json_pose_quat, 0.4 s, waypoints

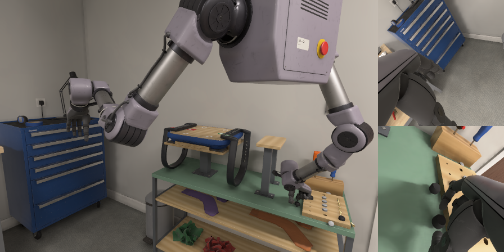R 127 -443 728, 0 -1 -100, -6 -100 1, 22, tips 15 21 108, 23 72 110, 5 43 74, -11 40 66, -27 38 59. L 592 425 1066, 0 0 -100, -100 0 0, 96, tips 15 12 123, 26 -105 124, 5 -106 125, -16 -106 122, -40 -102 103. Base. Camera -359 530 1263, 82 -55 -17, -55 -83 2
{"right": {"position": [0.127, -0.443, 0.728], "rotation": [0.006, 0.999, -0.032, 0.001], "gripper": 0.022, "thumb": [0.015, 0.021, 0.108], "index": [0.023, 0.072, 0.110], "middle": [0.005, 0.043, 0.074], "ring": [-0.011, 0.040, 0.066], "little": [-0.027, 0.038, 0.059]}, "left": {"position": [0.592, 0.425, 1.066], "rotation": [0.000, -0.707, 0.707, 0.000], "gripper": 0.096, "thumb": [0.015, 0.012, 0.123], "index": [0.026, -0.105, 0.124], "middle": [0.005, -0.106, 0.125], "ring": [-0.016, -0.106, 0.122], "little": [-0.040, -0.102, 0.103]}, "base": [0.000, 0.000, 0.000]}

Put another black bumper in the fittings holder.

{"right": {"position": [0.120, -0.454, 0.712], "rotation": [0.005, 0.999, -0.032, 0.002], "thumb": [0.015, 0.020, 0.108], "index": [0.023, 0.072, 0.109]}}
